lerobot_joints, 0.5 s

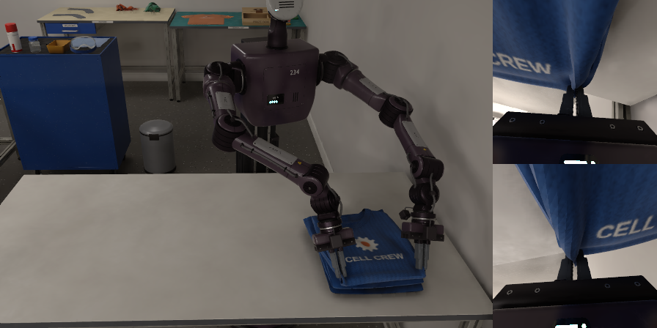R joints 78 14 -99 60 -45 -28 143, 709 -59 868, 59 2 -81, 21 96 17, 6. L joints 71 25 -80 44 -42 -5 91, 758 180 869, 53 -27 -81, 22 96 -17, 4. Torso joints 752. Base. Camera 1480 -631 1753, -81 30 -50, 34 94 1
{"right_j1.pos": 77.9, "right_j2.pos": 14.0, "right_j3.pos": -99.4, "right_j4.pos": 59.6, "right_j5.pos": -44.7, "right_j6.pos": -28.1, "right_j7.pos": 143.3, "right_grip.pos": 6, "left_j1.pos": 70.6, "left_j2.pos": 24.9, "left_j3.pos": -80.2, "left_j4.pos": 44.3, "left_j5.pos": -42.1, "left_j6.pos": -4.6, "left_j7.pos": 91.0, "left_grip.pos": 4, "t1.pos": 751.5, "forward.pos": 0.0, "left.pos": 0.0, "turn_left.pos": 0.0}

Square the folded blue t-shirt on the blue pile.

{"right_j1.pos": 77.9, "right_j2.pos": 14.0, "right_j3.pos": -99.5, "right_j4.pos": 59.5, "right_j5.pos": -44.6, "right_j6.pos": -28.1, "right_j7.pos": 143.3, "right_grip.pos": 13, "left_j1.pos": 71.1, "left_j2.pos": 25.1, "left_j3.pos": -82.0, "left_j4.pos": 44.6, "left_j5.pos": -41.5, "left_j6.pos": -4.0, "left_j7.pos": 92.2, "left_grip.pos": 13, "t1.pos": 751.5, "forward.pos": 0.1, "left.pos": 0.0, "turn_left.pos": 0.0}
